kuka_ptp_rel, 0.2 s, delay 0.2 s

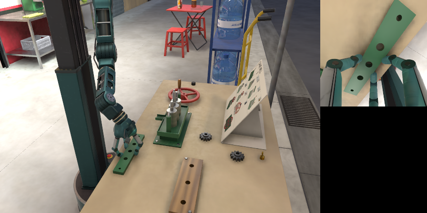R joints 80 20 50 43 -61 92, 213 -391 15, 0 0 -100, -98 20 0, 49, tips 0 -39 152, 26 15 150, -26 15 150. Torso joints 823. Base. Camera 434 -1237 719, -8 87 -49, 100 7 -2

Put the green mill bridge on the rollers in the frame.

PTP_REL {A1 0.09, A2 -0.86, A3 2.44, A4 -0.57, A5 -1.19, A6 1.14}
GRIP(33.3)
SET_index({index_x 1.0, index_y -2.0, index_z 0.0})
SET_middle({middle_x -1.0, middle_y -1.0, middle_z 0.1})
